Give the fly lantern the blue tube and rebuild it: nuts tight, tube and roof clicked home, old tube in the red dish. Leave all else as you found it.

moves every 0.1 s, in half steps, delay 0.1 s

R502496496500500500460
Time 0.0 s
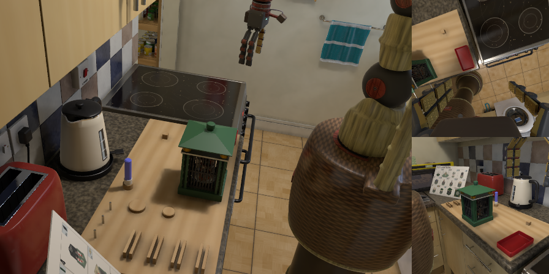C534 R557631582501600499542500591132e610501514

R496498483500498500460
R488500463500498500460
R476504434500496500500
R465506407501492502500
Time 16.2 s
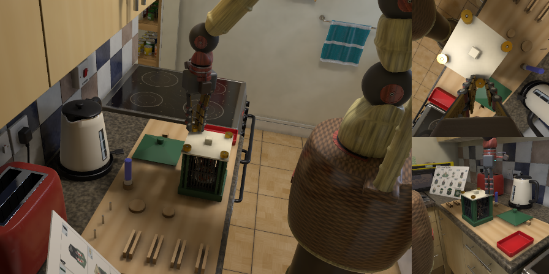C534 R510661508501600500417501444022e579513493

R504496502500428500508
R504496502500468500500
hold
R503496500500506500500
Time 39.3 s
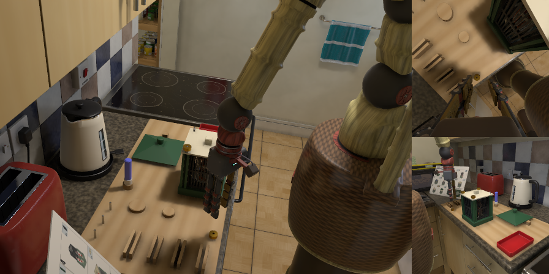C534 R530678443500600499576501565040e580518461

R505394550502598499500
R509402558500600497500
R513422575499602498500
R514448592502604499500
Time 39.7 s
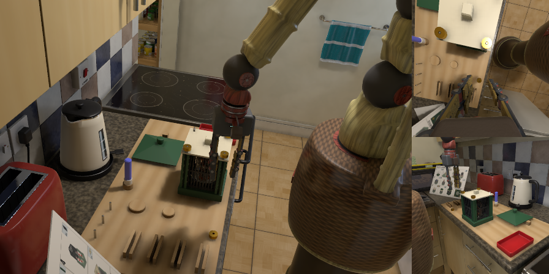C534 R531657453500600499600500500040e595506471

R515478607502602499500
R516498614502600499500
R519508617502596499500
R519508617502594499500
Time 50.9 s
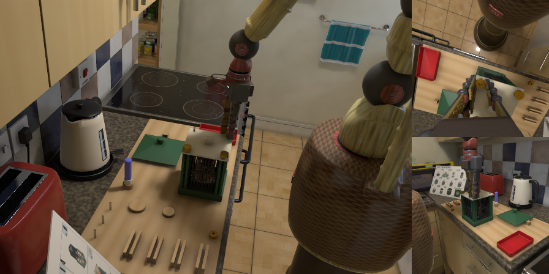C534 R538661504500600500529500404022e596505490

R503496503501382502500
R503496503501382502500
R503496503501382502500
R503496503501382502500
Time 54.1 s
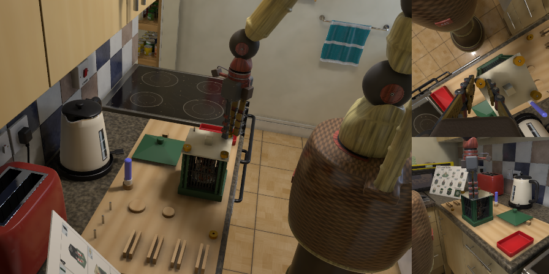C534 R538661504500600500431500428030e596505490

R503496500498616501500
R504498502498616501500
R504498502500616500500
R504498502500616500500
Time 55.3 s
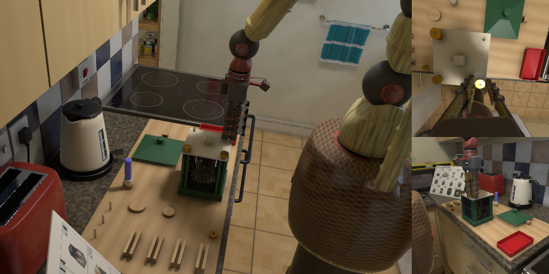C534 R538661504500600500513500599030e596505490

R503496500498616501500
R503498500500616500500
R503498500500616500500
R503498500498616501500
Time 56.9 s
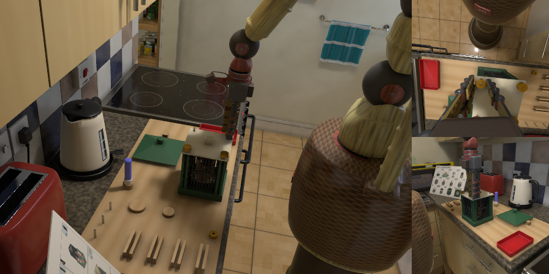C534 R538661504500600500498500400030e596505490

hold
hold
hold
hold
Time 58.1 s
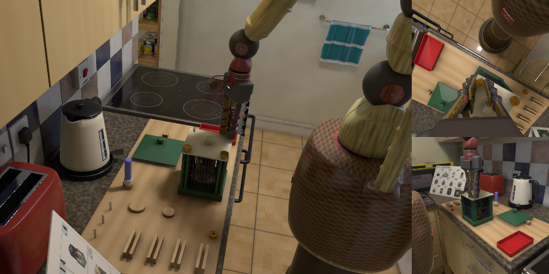C534 R538661504500600500548500412022e596505490

R503496503503382500500
R503496503503382500500
R503496503501382502500
R503496503501384502500
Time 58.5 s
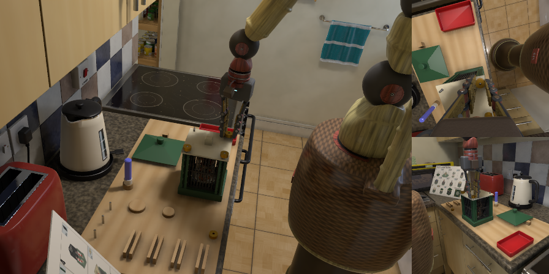C534 R538661504500600500597500476022e596505490

R503496503501384502500
R501496502503382500500
R501496502501382502500
R501496502501384502500
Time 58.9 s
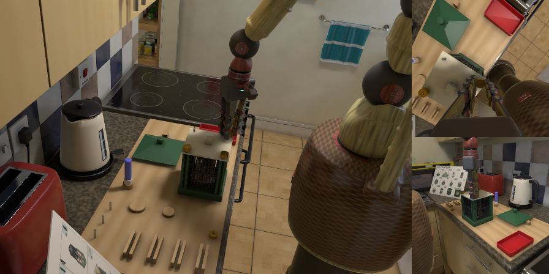C534 R538660504500600500583500556022e597505490

R501496502500384500500
R501496502500384500500
R501496502501384502500
R503496500501384502500
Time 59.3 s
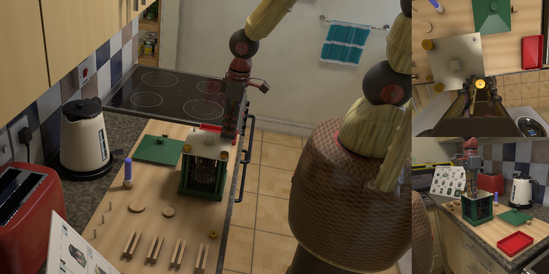C534 R538660504500600499514500599022e596505490

R503496500501384502500
R504496502503384500500
R504496502503384500500
R504496502501384502500
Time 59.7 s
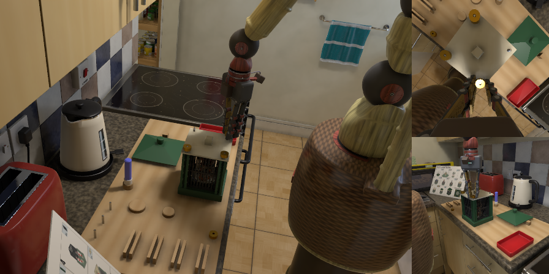C534 R538660504500600499436501577022e597505490

R504496502501386502500
R504496502501386502500
R504496502501384502500
R504496502501384502500
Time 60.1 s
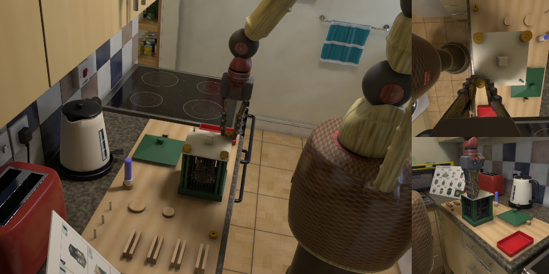C534 R538660504501600499400501505022e597505490

R504496502501384502500
R504496502501384502500
R503496503501392502510
R503496503501428502508
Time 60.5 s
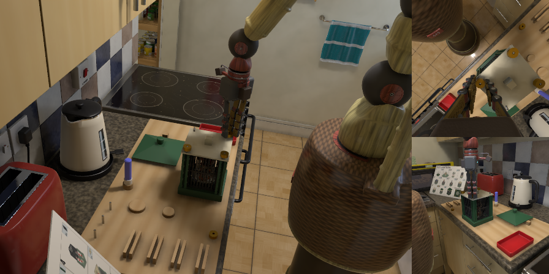C534 R538660504501600500429500429022e596505490

R503496503501468502500
hold
R504498502501506502500
R503498500498544501500
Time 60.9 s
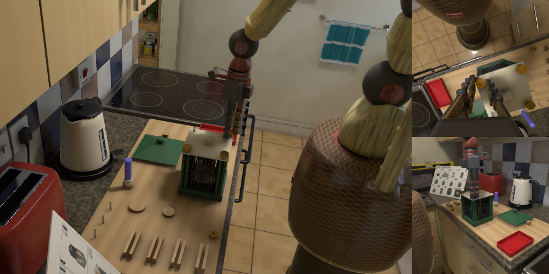C534 R538660504501600500456500410029e597505490

R503498500498586501500
R503496500500610500500
R504498499500614500500
R503496500500614500500
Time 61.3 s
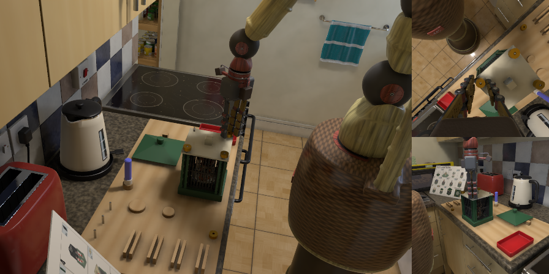C534 R538660504500600500418500443030e597505490

R504496502498614501500
R503496503498612501500
R504498502498612501500
R503498500500612500500
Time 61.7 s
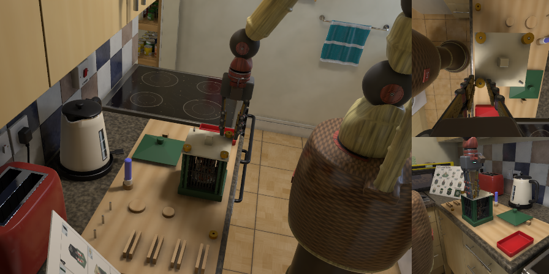C534 R538660504500600500402500521030e597505490

R503498500499614498500
R501496502497614500500
R501496502498614501500
R504496502500612500500
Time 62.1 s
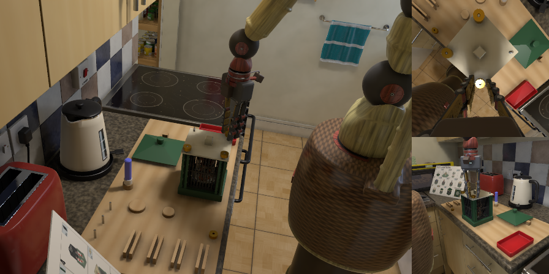C534 R538660504500600500448500585030e597505490

R506498501500606500482
R503498500500570500500
R503498500500530500500
R501496502500508500500
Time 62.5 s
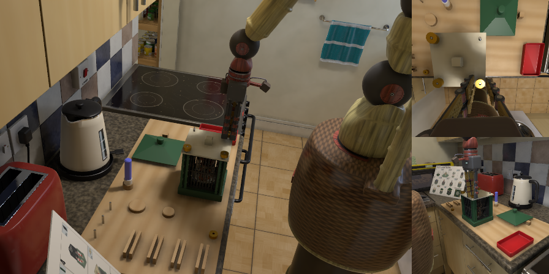C534 R538660504500600500515500599030e597505490

R504496502500496500500
R504496502500456500500
R504496502500412500500
R501496502500390500500
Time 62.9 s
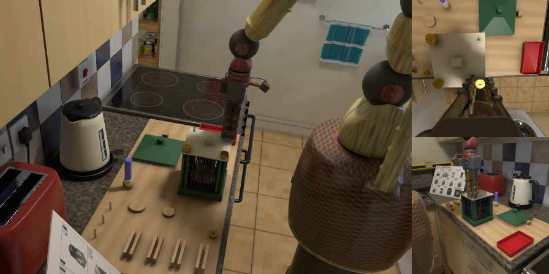C534 R538660504500600500507500600023e597505490

R503496500500386500500
R503496500500386500500
R503496500500386500500
R503496500500386500500
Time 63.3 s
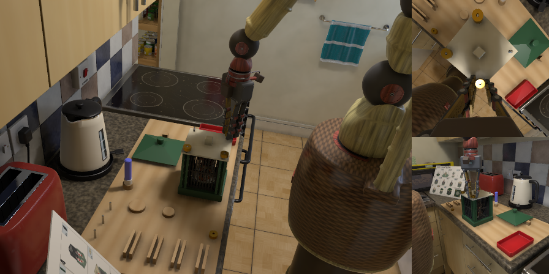C534 R538660504500600500433500574022e597505490

R504496502501386502500
R504496502501386502500
R504496502500386500500
R503496500502384499500
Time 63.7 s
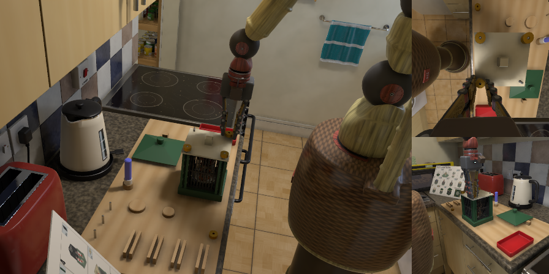C534 R538660504500600500400500501022e597505490

R504498502502384499500
R504498502501386502500
R504496502500394500500
R504492502500432500500
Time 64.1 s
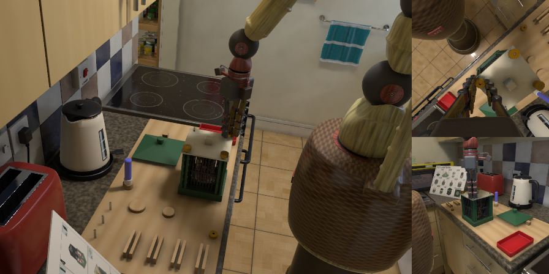C534 R538660504500600500432500427022e597505490

R504488502500474500500
hold
hold
R503496503500500500500
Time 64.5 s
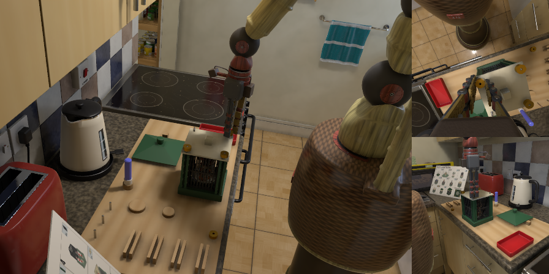C534 R538659504500600500456500410022e598505490

hold
hold
R503478503501514502500
R503462497500532500500
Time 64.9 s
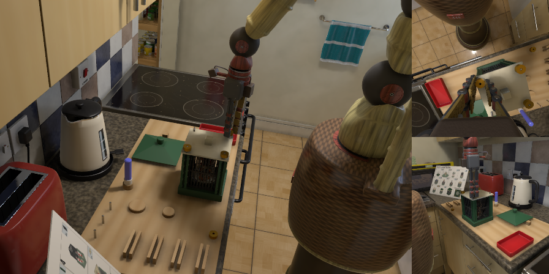C534 R538659504500600499457500410022e598505490

R500452472500556500500
R496458441500576500500
R490472412500586500500
R486490395497590500500
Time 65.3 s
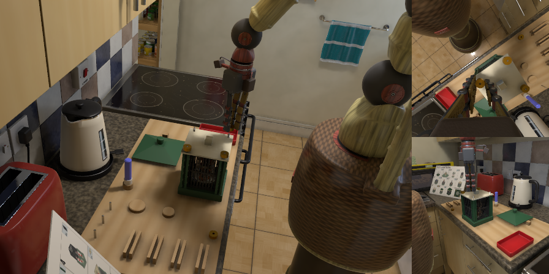C534 R537651498500600501427500432022e604501486

R485500388497590500500
R487500387496590501500
R488502388496592501500
R489510392496596501500
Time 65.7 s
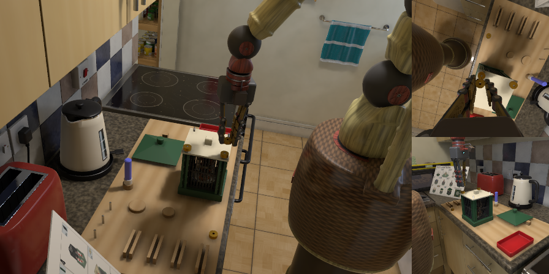C534 R534650476500600502401500489022e602501479

R494536411496600501500
R498566434496604501500
R500592466496600501500
R503606487496596501500
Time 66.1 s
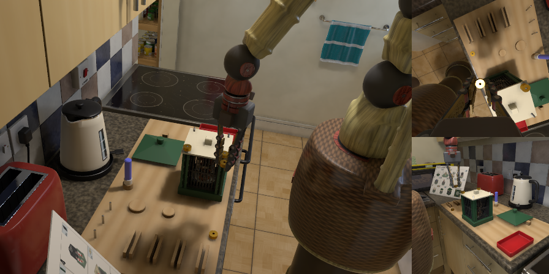C534 R532658457500600501418499557022e594506471

R507614499497592500500
R508612501498590501500
R507606499500584503500
R507596499500576503500
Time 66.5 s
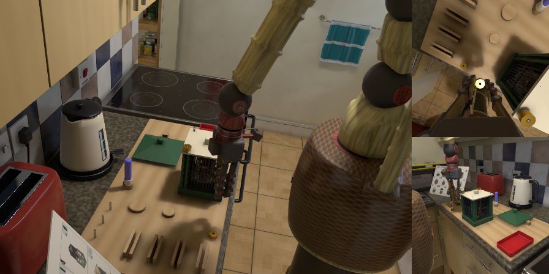C534 R532681455501600500470500596022e578518467

R506574501498558501500
R504554502498538501500
R504538502498518501500
R507530502
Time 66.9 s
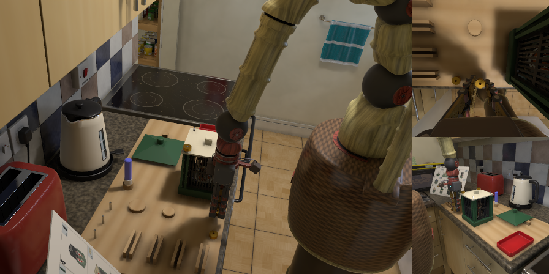C534 R532697454501600500513500599022e567530464

R503516500
hold
hold
R501498502500502500500
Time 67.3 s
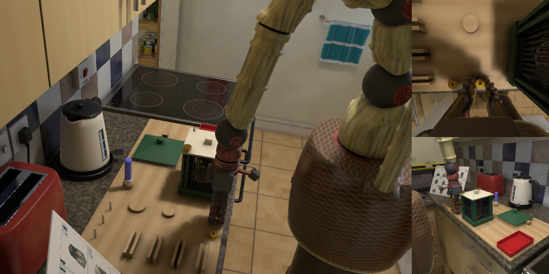C534 R533702454500600500515500599022e565533463

hold
R501498502500500500518
hold
hold
hold
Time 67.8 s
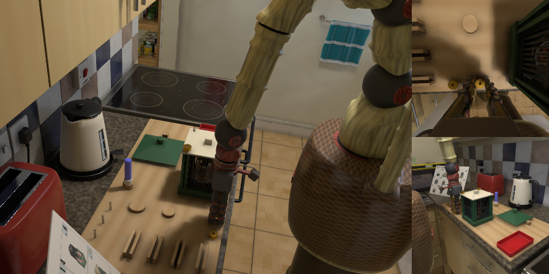C534 R532702454501600500516500599022e565533463

hold
R504498502
hold
hold
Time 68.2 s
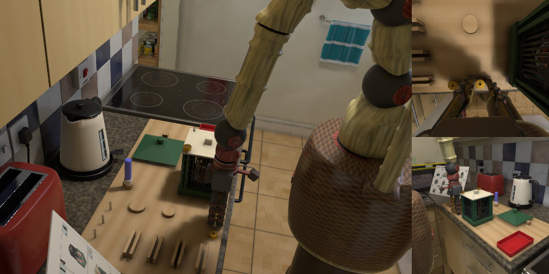C534 R532702455501600500516500599038e564533463

hold
hold
R503484500500516500500
R500466500500534500500
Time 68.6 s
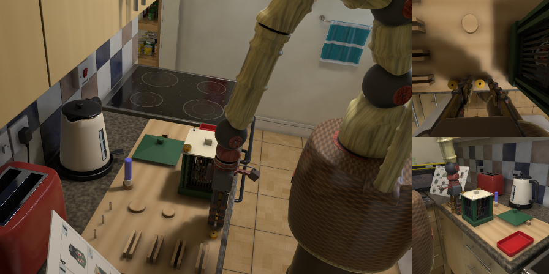C534 R533702455501600500517500599040e565533463

R500442500500556503500
R501424502498574501500
R504412502500590500500
R503406503499598498500
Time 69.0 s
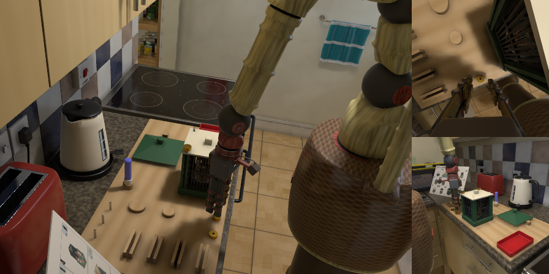C534 R532690455500600500558500582040e571525465

R500402503499602498500
R498402504499602498500
R498404504499602498500
R499406506499602498500
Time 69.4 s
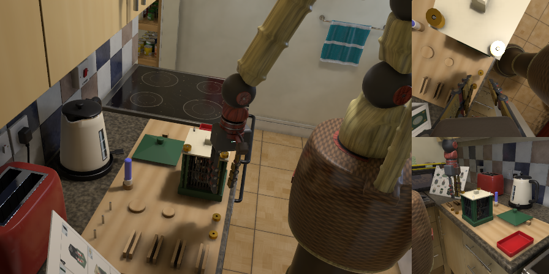C534 R532670455499600500597501523040e584513469

R502414512500602497500
R502428524500602497500
R504452543500602500500
R507474562500600500500
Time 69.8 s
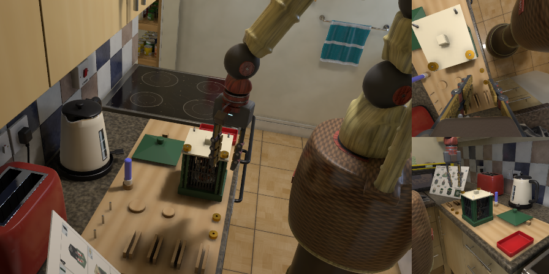C534 R532654458500600500587500451040e596504473

R510494572500596500500
R509504573500586500500
R510510562502566499500
R507508543502546499500
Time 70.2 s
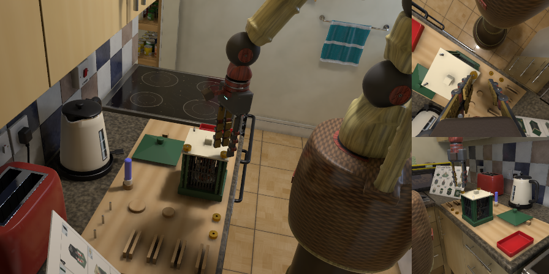C534 R533653473500600499539499408040e600502478

R505502522500524500500
hold
hold
hold
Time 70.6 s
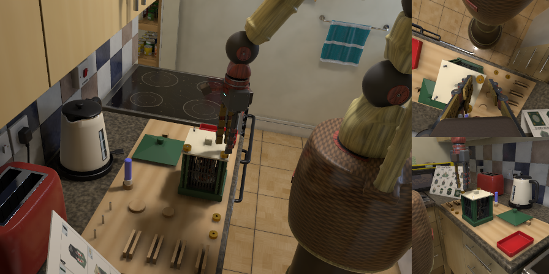C534 R533654477500600499525499403040e599503480

hold
R503510500
R504524499501498502500
R504532499
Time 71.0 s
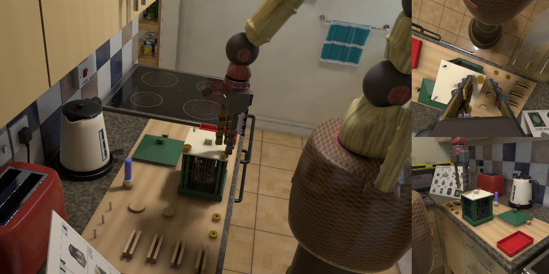C534 R534656477500600500525500403040e599503480

R503526500
R504516502500500500500
hold
hold
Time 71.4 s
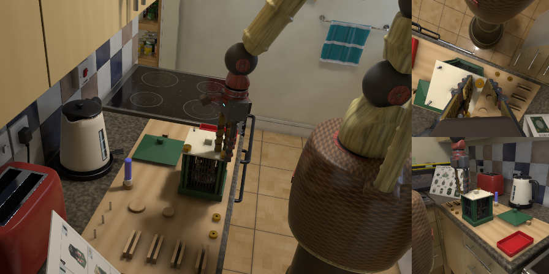C534 R533661476500600500526500403040e594506479

R504496502500500500472
R503496500
hold
hold
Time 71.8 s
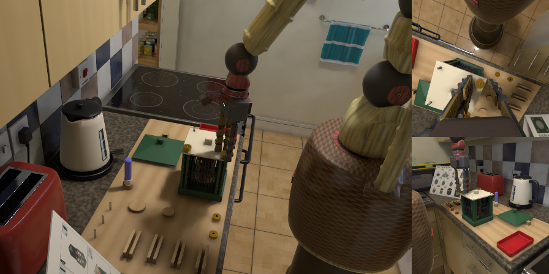C534 R534661476500600500526500403040e594506479

hold
hold
hold
hold
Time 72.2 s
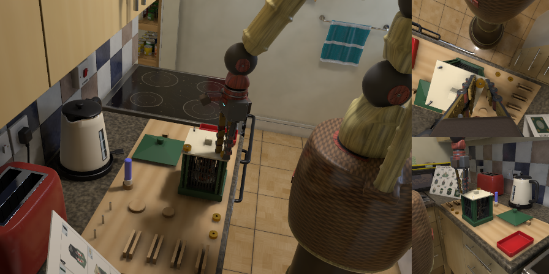C534 R533661477500600500526500403023e594506479

hold
hold
hold
hold
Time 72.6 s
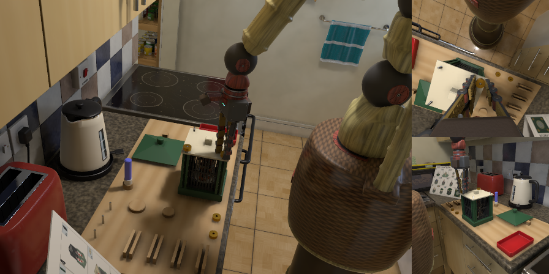C534 R533661477500600500526500403022e594506479

hold
hold
R504496499500454500500
R504496499500408500500
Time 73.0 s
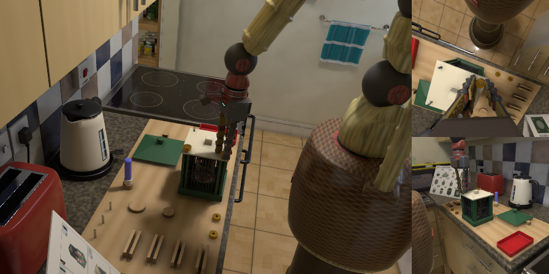C534 R533661477500600500528500404022e594506479

R504496499500386500500
R504496499500384500500
R504496499500382500500
R504496499501382502500
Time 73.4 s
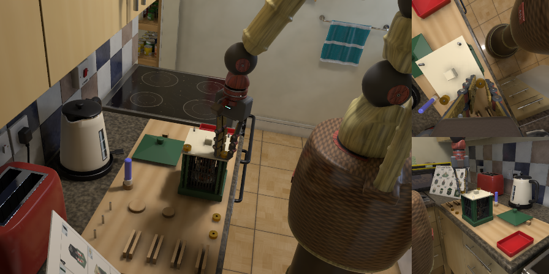C534 R533661477500600500589500454022e594506479

R504496499501384502500
R504496499500384500500
R504496499500384500500
R504496499500382500500
